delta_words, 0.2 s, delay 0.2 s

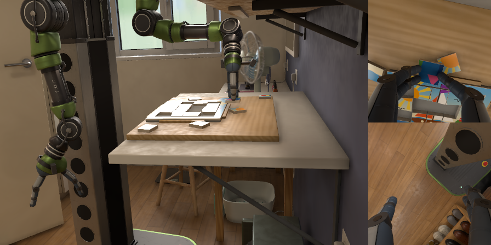R -441 497 1069, -4 99 12, 88 -3 47, 126, tips 0 -75 146, 12 74 147, -12 74 147. L 168 235 1289, 1 100 3, -12 3 -99, 32, tips 0 24 145, 12 -24 147, -12 -24 147. Base. Camera 1166, -1 25 97, 100 5 0

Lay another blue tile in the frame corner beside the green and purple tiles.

R right 0 tipaway 0i500500500m500500500 L left 116 up 1 near 43 tipaway 1 cw 38 close 15t500483494i500514495m500514495 B500500500
